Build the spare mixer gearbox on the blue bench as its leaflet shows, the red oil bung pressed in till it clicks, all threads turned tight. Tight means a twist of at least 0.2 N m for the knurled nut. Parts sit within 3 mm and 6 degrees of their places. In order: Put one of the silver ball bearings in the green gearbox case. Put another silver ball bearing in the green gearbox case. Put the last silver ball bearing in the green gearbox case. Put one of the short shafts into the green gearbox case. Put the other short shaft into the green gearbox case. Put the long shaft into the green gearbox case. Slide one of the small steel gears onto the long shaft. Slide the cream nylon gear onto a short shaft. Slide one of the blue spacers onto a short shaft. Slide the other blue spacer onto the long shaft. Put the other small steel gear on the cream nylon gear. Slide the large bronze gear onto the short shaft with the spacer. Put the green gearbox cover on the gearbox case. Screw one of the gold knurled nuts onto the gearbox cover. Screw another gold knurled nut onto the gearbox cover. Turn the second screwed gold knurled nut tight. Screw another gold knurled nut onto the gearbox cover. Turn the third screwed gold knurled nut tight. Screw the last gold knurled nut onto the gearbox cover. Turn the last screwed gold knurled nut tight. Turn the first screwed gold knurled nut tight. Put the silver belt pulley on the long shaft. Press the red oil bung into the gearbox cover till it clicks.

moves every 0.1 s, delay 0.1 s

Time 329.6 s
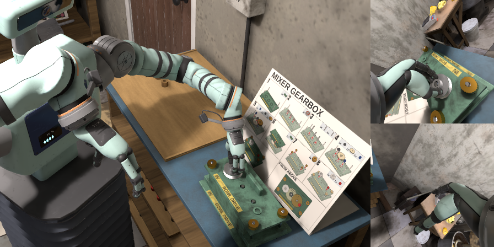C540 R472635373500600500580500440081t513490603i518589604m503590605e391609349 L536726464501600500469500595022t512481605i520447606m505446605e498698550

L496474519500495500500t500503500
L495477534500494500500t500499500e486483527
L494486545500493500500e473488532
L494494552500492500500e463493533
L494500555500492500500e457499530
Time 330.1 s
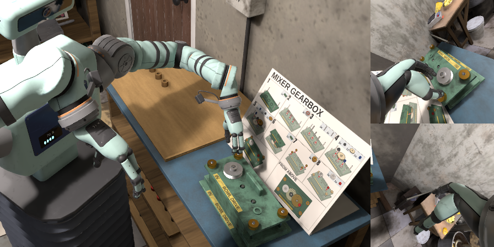C540 R472635373500600500580500441081t513490603i518589604m503590605e391609349 L534716478501600500460500592037t512486605i520437606m506436605e492690562

L493505555500492501500e454504525
L494506554501491501500e454506519
L494507554501491500500
L493507554501491500500
L493507555501491500500
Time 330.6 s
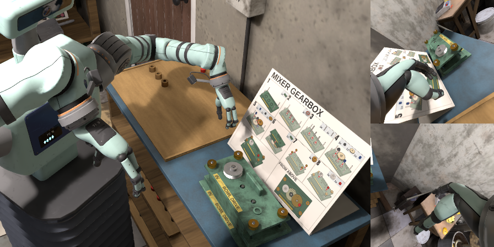C540 R472635373500600500580500440081t513490603i518589604m503590605e391609349 L531718508500600499446501584036t512485605i520437606m506436605e466692574

L493507555501492500500
L494508555501492500500e466503502
L494508555501491500500e470503500
L493507555501491500500e474502499
L493507555501491500500e478501499
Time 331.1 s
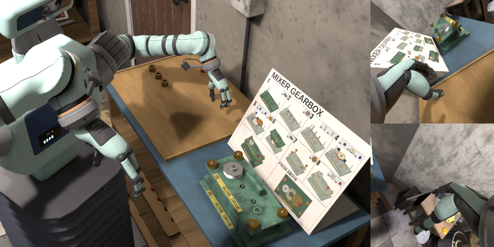C540 R472635373500600500580500440081t513490603i518589604m503590605e391609349 L528722538501600499433501575036t512485605i520437606m506436605e446693577

L493507555501491500500e482500499
L493507555501492500500e487500499
L493508555501492500500e491500499
L493508555501491500500e495500499
L493507555501491500500e498499500
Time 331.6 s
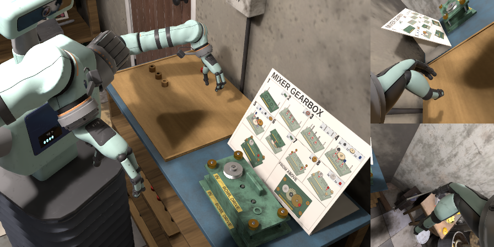C540 R472635373500600500580500440081t513490603i518589604m503590605e391609349 L525727568501600500423501563036t512485605i520437606m506436605e437694576

L493507555501491500500e503499501
L493508555501491500500
L493508554501491500500
L493507554501491500500
L493507553501491500500
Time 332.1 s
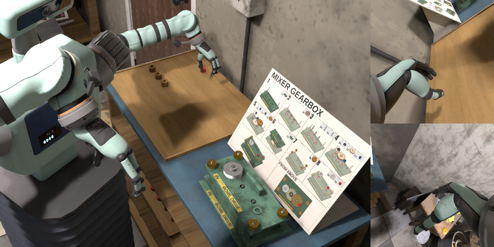C540 R472635373500600500580500440081t513490603i518589604m503590605e391609349 L521731598501600499413501550036t512485605i520437606m506436605e440692577

L494507551502492501500
L494505541502493501500
L495503528501495500500
L497501515
hold
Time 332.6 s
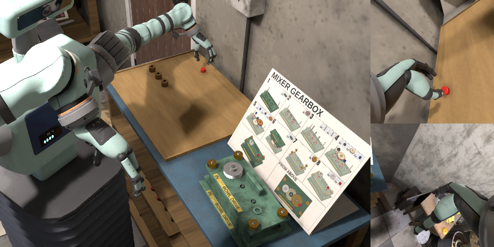C540 R472635373500600500580500440081t513490603i518589604m503590605e391609349 L518735622500600499408501538036t512485605i520437606m506436605e451688579

hold
hold
L498510499
L497520498
L498521499
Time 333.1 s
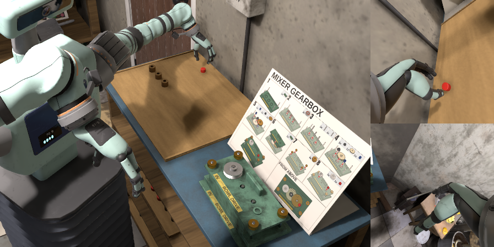C540 R472635373500600500580500440081t513490603i518589604m503590605e391609349 L518737623500600500407500538036t512485605i520437606m506436605e453688579

L499518499
L499512500
L499506500
hold
L499499499
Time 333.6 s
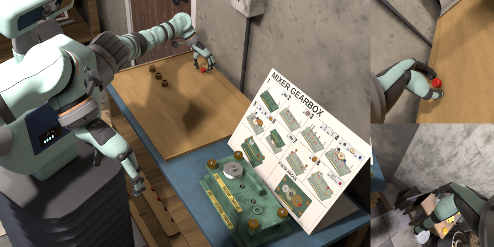C540 R472635373500600500580500440081t513490603i518589604m503590605e391609349 L518746623500600500407500538036t512485605i520437606m506436605e456691577

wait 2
Lt500496500i500504500m500503500
L499497499t500494500i500506500m500505500
Li500506500m500505500
Lt500495500i500506500m500505500
Lt500495500i500506500m500505500
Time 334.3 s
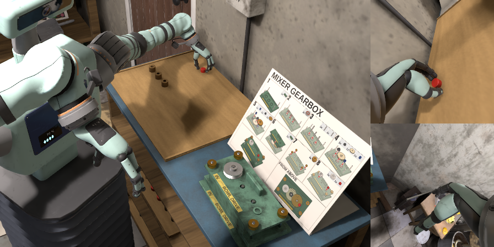C540 R472635373500600500580500440081t513490603i518589604m503590605e391609349 L518746623500600500407500538027t513480605i520442606m505440605e455692577

Li500506500m500505500
Lt500496500i500506500m500505500
Lt500500499i500507500m500505500
Lt500495499i499504499m500502499
Lt502483495i498507497m499506497
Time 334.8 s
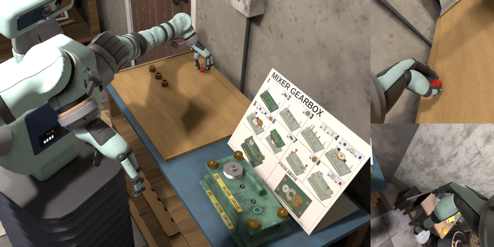C540 R472635373500600500580500440081t513490603i518589604m503590605e391609349 L518746623500600500407500538017t513477605i521449606m506447606e455692577

Lt503472489i497511494m499510494
L499497500t504470487i498514494m499512494
L500490499i498515494m500513494
L500482496
L500477489501502500500t503473488
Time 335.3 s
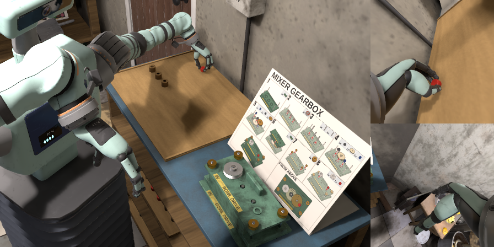C540 R472635373500600500580500440081t513490603i518589604m503590605e391609349 L518745623500600500407500538012t513473604i521451605m505447605e455691577

L501475480500503500500m499514493
L503477468499504500500
L506480457499505500500
L507484450499505500500
L507487447499506500500
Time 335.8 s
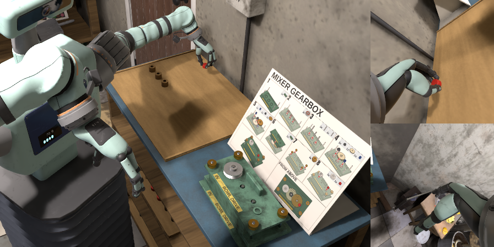C540 R472635373500600500580500440081t513490603i518589604m503590605e391609349 L520733609500600501410499543012t513474604i521451605m505447605e443691578

L507489446499506500500
L508491446499506499500e493506496
L508492446499506499500e498507496
L508491445499505500500e501504498
L507492445499505500500
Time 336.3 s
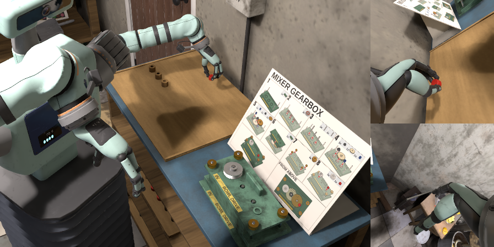C540 R472635373500600500580500440081t513490603i518589604m503590605e391609349 L525728580500600502415499552012t513474604i521451605m505447605e437693576

L507492445499506500500
L508491445499506500500
L508491446499506500500
L507491446499506500500e521502500
L508491446499506500500e525503499
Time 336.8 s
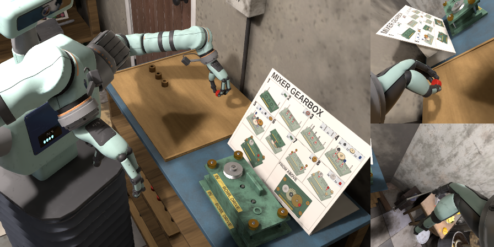C540 R472635373500600500580500440081t513490603i518589604m503590605e391609349 L530724550500600502420499560012t513474604i521451605m505447605e442693577

L508491446499505500500e529502498
L508491446499505499500
L507491446499506499500
L507491446499506500500
L507491446499505500500
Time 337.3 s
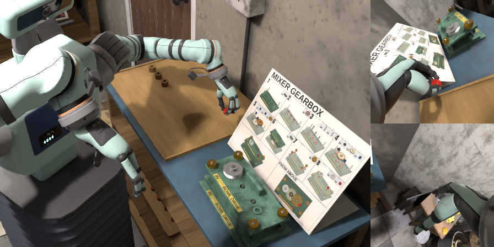C540 R472635373500600500580500440081t513490603i518589604m503590605e391609349 L535721520500600501427499568012t513474604i521451605m505447605e459693576

L508491446499505500500e546496485
L508491446499506499500e546496481
L507490446500506499500e547495477
L507490446500506499500e546496472
L508491446499505500500e544498467
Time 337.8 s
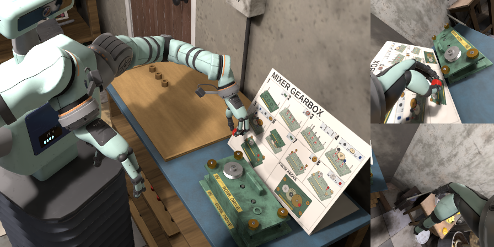C540 R472635373500600500580500440081t513490603i518589604m503590605e391609349 L539717491500600501434499576012t513474604i521451605m505447605e485689567

L508490446499505500500e541501462
L507490446499506499500e537505458
L507491446499506499500e532507454
L508492446499505500500e528509451
L508494445499505499500i496515493
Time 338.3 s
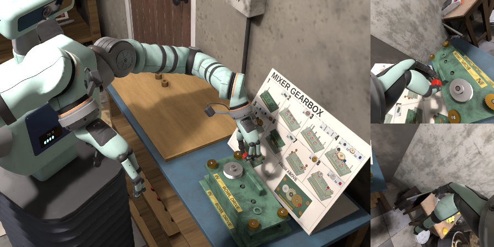C540 R472635373500600500580500440081t513490603i518589604m503590605e391609349 L544713461500600502443499582012t513474604i521451605m505447605e507690546

L507498446499506499500
L507505449499506499500
L506513455499505499500
L503519471499503499500
L501520487499502499500
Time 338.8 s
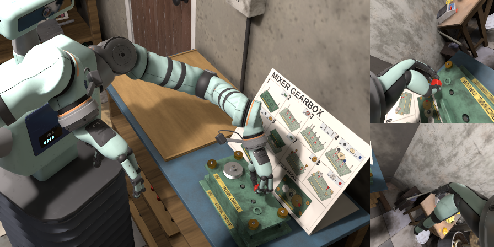C540 R472635373500600500580500440081t513490603i518589604m503590605e391609349 L549716433500600501451499587012t513474604i522452605m505447605e516694519

L500512497
hold
L499499501
L499499500
hold
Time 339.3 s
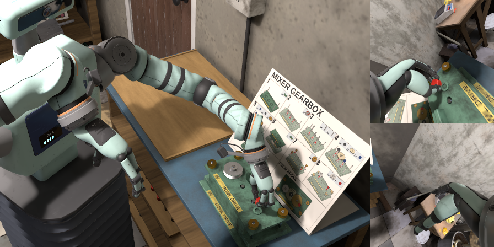C540 R472635373500600500580500440081t513490603i518589604m503590605e391609349 L549722430500600500453500588012t513474604i522452605m505447605e515698517

Lt505472488
L499501500
L497507500
L496510500
L497508501
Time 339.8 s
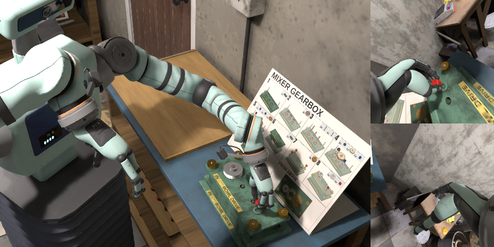C540 R472635373500600500580500440081t513490603i518589604m503590605e391609349 L549724429500600501453500588012t513474604i523452605m505447605e514699517

L499506501
L499504500
L499503500
L499502500
hold
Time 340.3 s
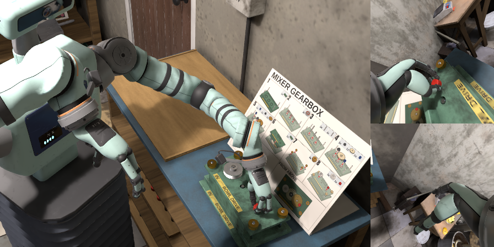C540 R472635373500600500580500440081t513490603i518589604m503590605e391609349 L549728429500600500453500588011t513474604i523452605m505447605e513700517

L499499501
hold
hold
L499501500t504471486i494516493m499516492
L499504500t504470485i494516492
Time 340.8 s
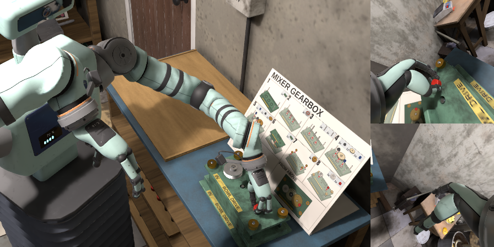C540 R472635373500600500580500440081t513490603i518589604m503590605e391609349 L549729429500600500453500588011t514474604i522452605m505447605e513701517

L499506501i495516493m500516492
L500508501i497516493m501516492
L500510501i498516493
L501511502i500515494m498515493
L501511503
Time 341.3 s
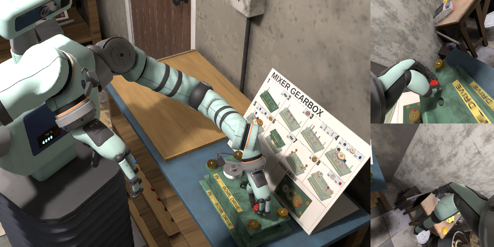C540 R471635373500600500580500440081t513490603i518589604m503590605e391609349 L548729429501600500453501588012t513474604i516452604m507448604e512701516

hold
hold
hold
L501505503
L501500503
